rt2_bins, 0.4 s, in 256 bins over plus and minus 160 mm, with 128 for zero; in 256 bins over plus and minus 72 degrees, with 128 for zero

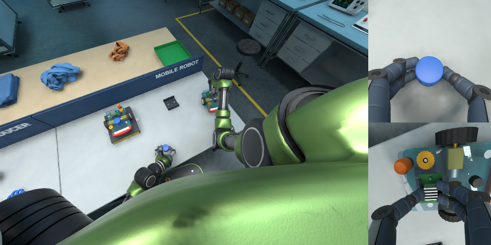R 578 -398 930, 1 1 -100, -100 8 -1, 14, tips 0 -14 144, 12 17 145, -12 17 145. L 299 27 884, 71 -19 -68, -25 -97 0, 32, tips 0 24 144, 12 -24 146, -12 -26 146. Base. Camera 89 -20 1634, 41 -14 -90, -33 -94 0

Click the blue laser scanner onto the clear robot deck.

0 128 127 128 128 128 128 254 128 116 137 128 138 133 128 138 133 129 127 134 128 128 128 220 128 128 128 128 128 128 128 128 128 128 128 128
